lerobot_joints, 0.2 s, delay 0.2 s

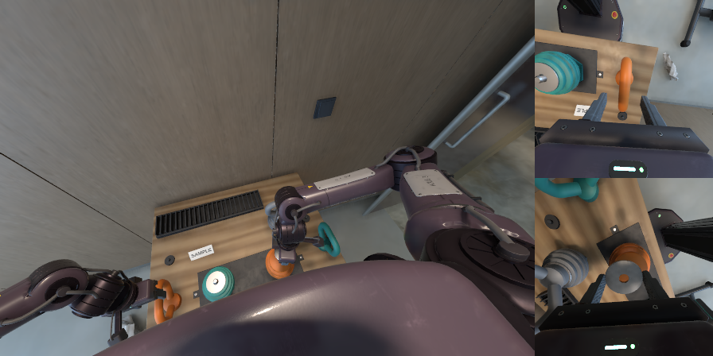R joints 62 43 -101 124 -75 -34 98, 271 -133 164, 0 0 -100, -94 35 0, 66. L joints 58 82 -98 127 -59 -26 130, 265 306 166, 0 0 -100, -4 100 0, 60. Torso joints 925. Base. Camera 125 -21 822, 57 -19 -80, -31 -95 0
{"right_j1.pos": 61.9, "right_j2.pos": 43.4, "right_j3.pos": -100.8, "right_j4.pos": 123.6, "right_j5.pos": -75.2, "right_j6.pos": -33.8, "right_j7.pos": 98.2, "right_grip.pos": 60, "left_j1.pos": 58.0, "left_j2.pos": 81.9, "left_j3.pos": -98.3, "left_j4.pos": 127.0, "left_j5.pos": -58.5, "left_j6.pos": -26.2, "left_j7.pos": 130.3, "left_grip.pos": 55, "t1.pos": 925.3, "forward.pos": 0.0, "left.pos": 0.0, "turn_left.pos": 0.0}

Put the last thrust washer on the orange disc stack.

{"right_j1.pos": 60.4, "right_j2.pos": 39.4, "right_j3.pos": -104.2, "right_j4.pos": 120.2, "right_j5.pos": -71.5, "right_j6.pos": -36.3, "right_j7.pos": 98.2, "right_grip.pos": 51, "left_j1.pos": 57.9, "left_j2.pos": 82.0, "left_j3.pos": -98.4, "left_j4.pos": 127.0, "left_j5.pos": -58.3, "left_j6.pos": -26.6, "left_j7.pos": 130.4, "left_grip.pos": 55, "t1.pos": 925.0, "forward.pos": 0.1, "left.pos": 0.0, "turn_left.pos": 0.0}
